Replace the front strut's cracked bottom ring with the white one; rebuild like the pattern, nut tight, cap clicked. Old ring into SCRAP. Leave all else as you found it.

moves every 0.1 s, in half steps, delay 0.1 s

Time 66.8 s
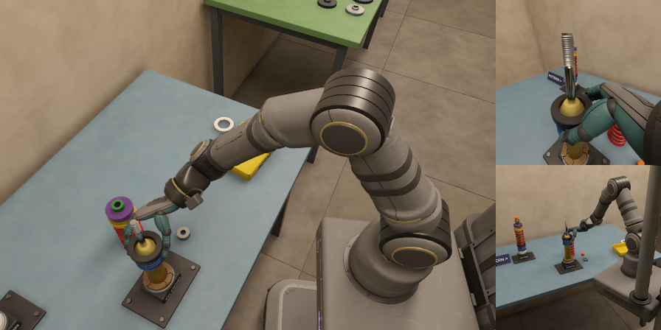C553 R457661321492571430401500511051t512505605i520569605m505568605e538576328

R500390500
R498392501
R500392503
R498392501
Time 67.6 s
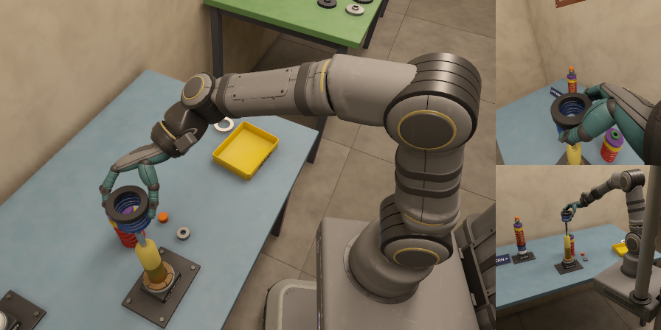C553 R458624324491571430401500514051t512505605i520569605m505568605e555567323

R533478604500516500500t503523498m500489498
R537502618500518500500
R538508623500520500500
R538512623500518500500
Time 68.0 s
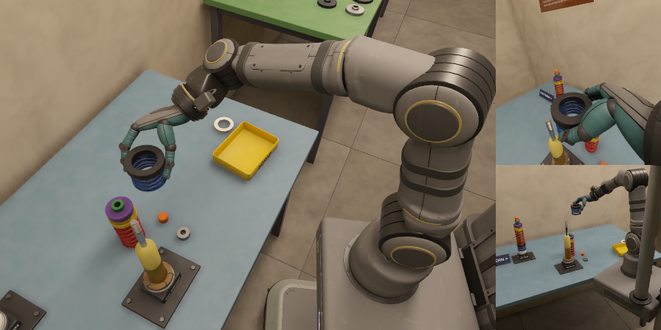C553 R464622343483571432403500524051t513505605i520569605m505568605e557567325

R540516621500518500500
R538528620500520500500
R537544611500520500500
R531570595500520500500
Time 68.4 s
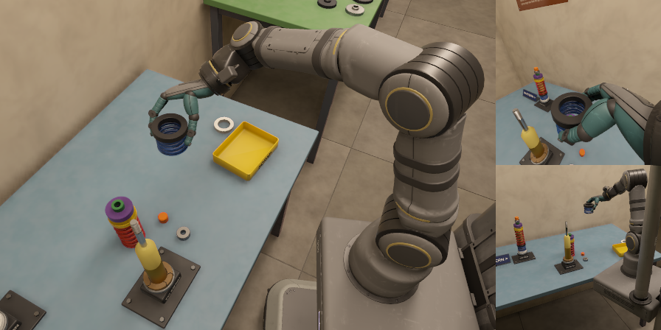C553 R471626364475571434406500535051t513505605i520569605m505568605e554569331

R524592575500518500500
R517612550500516500500
R509620528500514500500
R506626511500512500500t501523497
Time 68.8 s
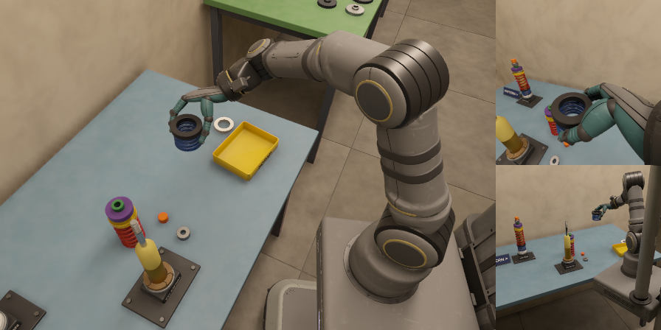C553 R474645375468570436410500544051t513505605i520569605m505568605e548573338

R501626502502510499500e452538530
R502628499502510499500
R502628499502510499500
R502628499500510500500
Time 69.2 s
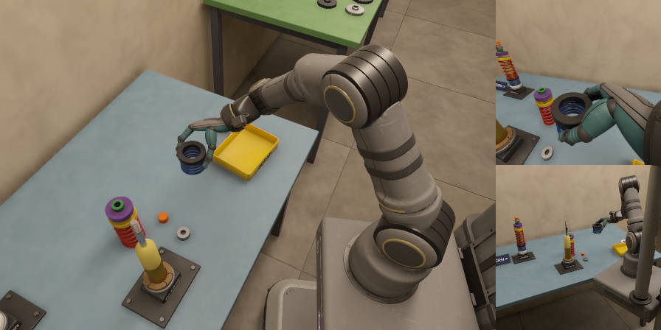C553 R475667375465571439413500550051t513505605i520569605m505568605e539581344

R501628502500510500500
R500626500500510500500
R502626499500510500500
R502618499500508500500
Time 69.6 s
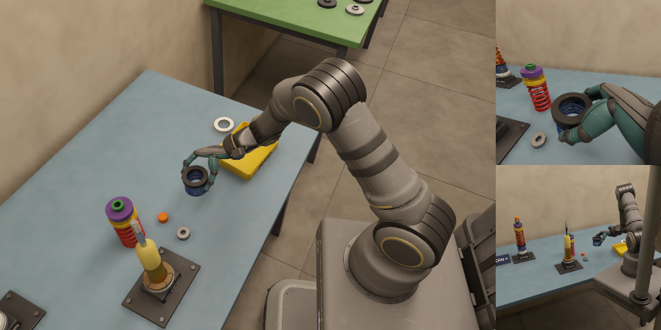C553 R475690376461571441416500555051t513505605i520569605m505568605e531593352

R502608499500508500500
R500586500
R502562499
R500532500
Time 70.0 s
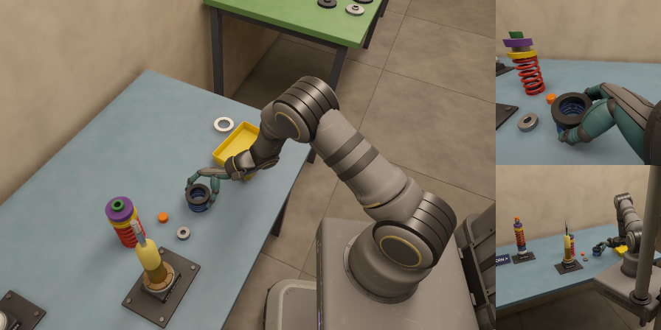C553 R475707376459570442418500558051t513505605i520569605m505568605e527606357

R500512500
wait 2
R502500499t500512500i500495500m500494499
Rt499500500i499500500m500499500
Rt500499500i500501500m500501500
